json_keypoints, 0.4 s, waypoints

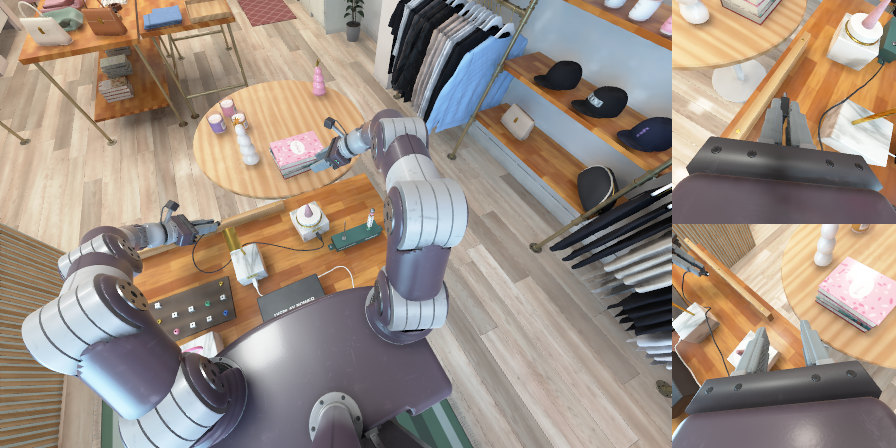R 594 -216 1035, 46 58 -67, 79 -61 0, 45. L 575 184 919, 30 -71 -64, -93 -38 -1, 12. Base. Camera 6 -26 1666, 47 -20 -86, -40 -92 0
{"right": {"points": [538.7, -286.4, 1115.4, 568.1, -196.3, 1035.0, 619.2, -236.1, 1035.2]}, "left": {"points": [539.4, 269.3, 996.3, 560.1, 178.3, 919.2, 589.6, 190.4, 919.4]}, "base": [0.0, 0.0, 0.000]}

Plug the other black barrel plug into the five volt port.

{"right": {"points": [538.4, -286.5, 1115.7, 568.2, -196.6, 1035.3, 619.2, -236.5, 1035.6]}, "left": {"points": [564.6, 136.4, 1056.9, 571.7, 43.9, 980.1, 591.5, 47.4, 980.3]}, "base": [0.0, -0.1, 0.000]}
